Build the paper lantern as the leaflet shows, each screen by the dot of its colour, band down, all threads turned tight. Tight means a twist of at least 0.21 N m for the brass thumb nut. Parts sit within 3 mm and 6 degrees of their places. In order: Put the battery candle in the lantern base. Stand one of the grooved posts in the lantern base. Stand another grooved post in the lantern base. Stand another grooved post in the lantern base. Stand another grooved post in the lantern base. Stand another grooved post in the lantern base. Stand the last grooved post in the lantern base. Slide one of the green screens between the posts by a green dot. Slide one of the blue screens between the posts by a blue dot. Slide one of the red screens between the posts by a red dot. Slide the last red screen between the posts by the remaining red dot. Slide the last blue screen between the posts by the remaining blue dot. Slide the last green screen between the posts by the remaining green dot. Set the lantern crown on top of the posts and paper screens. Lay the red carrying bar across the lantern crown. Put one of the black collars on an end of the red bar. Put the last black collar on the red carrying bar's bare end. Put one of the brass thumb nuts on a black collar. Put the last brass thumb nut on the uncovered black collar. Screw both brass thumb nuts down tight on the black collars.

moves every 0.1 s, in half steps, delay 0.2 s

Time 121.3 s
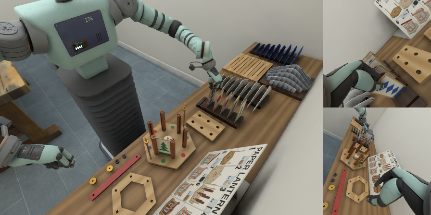C548 R427598294500600500600500508016t513520604i513560605m505536562e337539315 L555637403500600500429500570000t513468606i518455606m504455606e513593489

L501490502i500505498m500503499
L498480501
L498470501m500504498
L498464501
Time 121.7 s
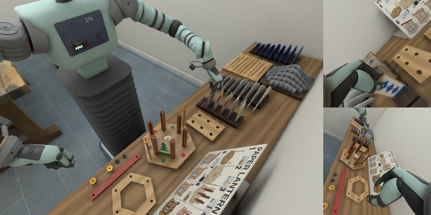C548 R427598294500600500600500508016t513520604i513560605m505536562e337539315 L556636402500600500429500570000t513466604i518454605m504454606e513593489

L498474501
hold
hold
hold
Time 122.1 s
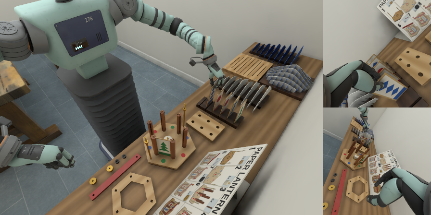C548 R427598294500600500600500508016t513520604i513560605m505536562e337539315 L555630402500600500429500570000t513466604i518455605m504455605e514590489

L492476493500508500500
L483454485501516502500
L475448474501526502500
L469452466498534501500
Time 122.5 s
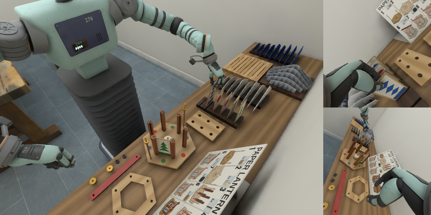C548 R427598294500600500600500508016t513520604i513560605m505536562e337539315 L555627401500600500431500573000t513466604i518455605m504455605e515589489

L466454463498536501500
L466454463498538501500
L465454461498538501500
L465454461498538501500
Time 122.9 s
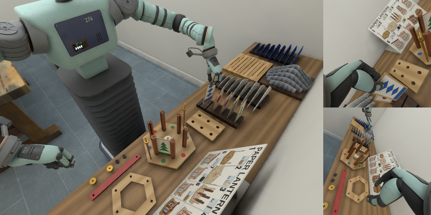C548 R427598294500600500600500508016t513520604i513560605m505536562e337539315 L547616393499600500455499589000t513466604i518455605m504455605e519584484

L465454461498538501500
L466454463500538503500
L466454463500538503500e510490454
L466454463498536501500e508492448
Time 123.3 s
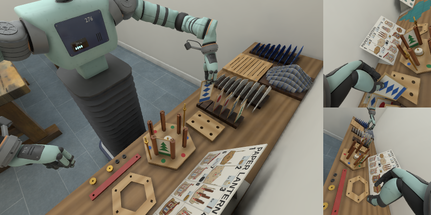C548 R427598294500600500600500508016t513520604i513560605m505536562e337539315 L540607384498600500482499598000t513466604i518455605m504455605e522580476

L465454461498536501500
L465454461498538501500
L466454463498538501500
L465456464498538501500
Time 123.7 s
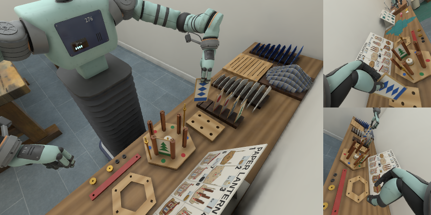C548 R427598294500600500600500508016t513520604i513560605m505536562e337539315 L532597375498600500511500599000t513466604i518455605m504455605e524577465

L463454463498538501500
L466454463498536501500
L466454463498536501500
L466454463498538501500
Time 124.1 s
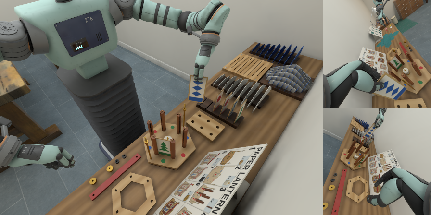C548 R427598294500600500600500508016t513520604i513560605m505536562e337539315 L525588366497600501539501592000t513466604i518455605m504455605e525571453

L467458465498538501500
L469464466497536500500
L471474469497536500500
L473486475498538501500
